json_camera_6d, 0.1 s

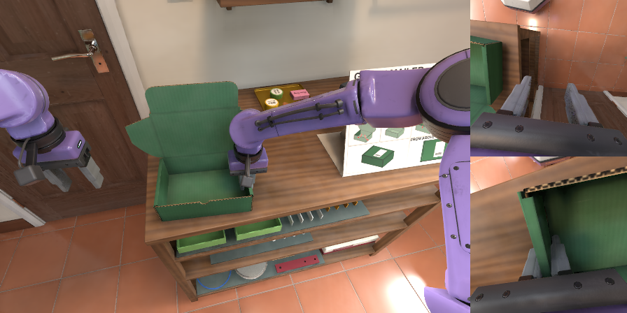R 31 77 652, 0 67 74, -99 9 -8, 13. L -328 54 489, 0 67 75, -99 10 -8, 56. Base. Head -7 48. Camera 558, 0 -67 -74
{"right": {"position": [0.031, 0.077, 0.652], "rotation": [0.124, 0.738, -0.664, -0.992, 0.094, -0.081], "gripper": 0.013}, "left": {"position": [-0.328, 0.054, 0.489], "rotation": [0.128, 0.739, -0.661, -0.992, 0.097, -0.084], "gripper": 0.056}, "base": [0.000, 0.000, 0.000], "head": [-0.131, 0.838]}

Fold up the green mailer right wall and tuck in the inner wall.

{"right": {"position": [0.018, 0.048, 0.678], "rotation": [0.125, 0.739, -0.662, -0.992, 0.092, -0.084], "gripper": 0.004}, "left": {"position": [-0.329, 0.054, 0.490], "rotation": [0.128, 0.739, -0.661, -0.992, 0.097, -0.084], "gripper": 0.056}, "base": [0.000, 0.000, 0.000], "head": [-0.131, 0.838]}
